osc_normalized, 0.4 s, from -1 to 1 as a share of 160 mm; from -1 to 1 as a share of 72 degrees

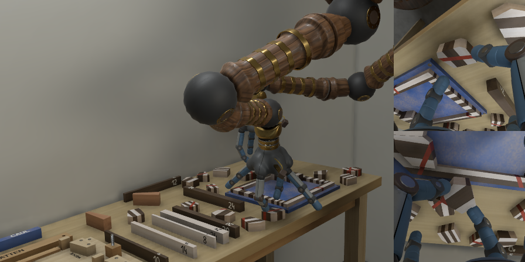R 606 62 98, 1 0 -100, 50 87 1, 42, tips 0 -30 178, 115 0 177, 0 31 179, -116 0 177. L 340 266 61, 12 -16 -98, -30 94 -19, 53, tips 0 37 179, 146 0 158, 0 -36 179, -146 0 158. Base. Camera -682 1307 590, 78 -59 -21, -61 -79 -4

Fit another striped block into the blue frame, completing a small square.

[-0.215, -0.176, -0.028, 0.003, -0.002, -0.513, 0.73, 0.000, 0.000, 0.000, 0.000, 0.000, 0.000, 0.000, 0.000, 0.000, 0.000, 0.000, 0.000, 0.000, 0.000, 0.000, 0.000, 0.000, 0.000, 0.45, 0.000, 0.000, 0.000, 0.000, 0.000, 0.000, 0.000, 0.000, 0.000, 0.000, 0.000, 0.000, 0.000, 0.000, 0.000]
